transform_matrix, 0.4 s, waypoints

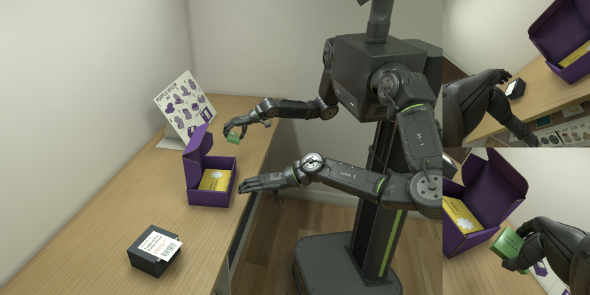R 500 -219 928, 46 1 -89, 89 6 46, 50, tips 13 7 105, 17 70 106, 4 70 105, -11 70 102, -23 67 91. L 472 225 962, 41 -7 -91, -89 16 -42, 81, tips 12 26 94, 17 -104 95, 3 -105 96, -10 -105 93, -25 -101 75. Base. Camera 616 988 1629, -4 -85 -53, -99 9 -7
right matrix: -0.061 0.886 0.461 0.500 0.998 0.065 0.007 -0.219 -0.023 0.460 -0.888 0.928; gripper: 0.050; thumb: 0.013 0.007 0.105; index: 0.017 0.070 0.106; middle: 0.004 0.070 0.105; ring: -0.011 0.070 0.102; little: -0.023 0.067 0.091
left matrix: -0.177 -0.893 0.414 0.472 -0.984 0.162 -0.072 0.225 -0.003 -0.420 -0.908 0.962; gripper: 0.081; thumb: 0.012 0.026 0.094; index: 0.017 -0.104 0.095; middle: 0.003 -0.105 0.096; ring: -0.010 -0.105 0.093; little: -0.025 -0.101 0.075
base: 0.000 0.000 0.000

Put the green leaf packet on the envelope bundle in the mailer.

right matrix: 0.090 0.916 0.391 0.511 0.996 -0.088 -0.023 -0.116 0.013 0.391 -0.920 0.935; gripper: 0.036; thumb: 0.013 0.018 0.104; index: 0.017 0.066 0.105; middle: 0.004 0.067 0.105; ring: -0.011 0.068 0.102
left matrix: -0.177 -0.892 0.415 0.472 -0.984 0.162 -0.072 0.226 -0.003 -0.421 -0.907 0.962; thumb: 0.012 0.025 0.094; middle: 0.004 -0.105 0.096; ring: -0.010 -0.104 0.093
